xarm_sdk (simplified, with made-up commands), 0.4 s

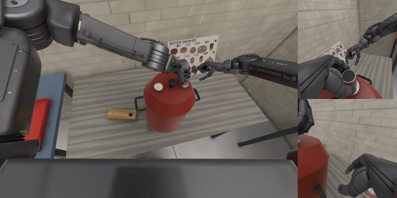R 547 -260 343, -17 55 -82, 80 56 21, 18, tips 13 18 105, 13 61 105, 5 37 62, -8 34 55, -18 33 50. L 448 -153 436, -22 -46 -86, -90 45 -1, 25, tips 12 -19 104, 20 -57 105, 5 -58 106, -9 -36 47, -18 -35 43. Base. Head 0 59. Camera 123 -2 816, 51 0 -86, 0 -100 0
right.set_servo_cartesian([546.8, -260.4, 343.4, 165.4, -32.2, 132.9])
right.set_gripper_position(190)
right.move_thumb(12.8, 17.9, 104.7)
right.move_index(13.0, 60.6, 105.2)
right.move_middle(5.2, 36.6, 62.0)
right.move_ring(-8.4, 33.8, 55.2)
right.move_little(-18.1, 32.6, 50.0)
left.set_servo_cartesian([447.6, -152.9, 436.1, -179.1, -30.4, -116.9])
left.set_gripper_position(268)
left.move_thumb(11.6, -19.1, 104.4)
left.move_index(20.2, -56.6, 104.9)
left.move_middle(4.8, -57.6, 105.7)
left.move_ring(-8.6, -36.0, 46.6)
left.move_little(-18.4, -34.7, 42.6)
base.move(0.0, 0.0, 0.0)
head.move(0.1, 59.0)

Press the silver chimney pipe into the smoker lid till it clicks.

right.set_servo_cartesian([546.8, -260.4, 343.4, 165.5, -32.2, 132.9])
right.set_gripper_position(193)
right.move_thumb(13.1, 18.5, 104.7)
right.move_index(12.9, 60.6, 105.2)
right.move_middle(5.2, 37.0, 62.0)
right.move_ring(-8.5, 33.7, 55.2)
right.move_little(-17.5, 32.8, 49.3)
left.set_servo_cartesian([446.8, -152.4, 427.0, -179.2, -30.4, -116.9])
left.set_gripper_position(102)
left.move_thumb(16.1, -51.6, 91.4)
left.move_index(18.2, -41.1, 99.9)
left.move_middle(4.4, -39.2, 98.0)
left.move_ring(-9.1, -35.5, 47.0)
left.move_little(-18.1, -34.7, 42.6)
base.move(0.0, -0.1, 0.0)
head.move(-0.1, 59.1)
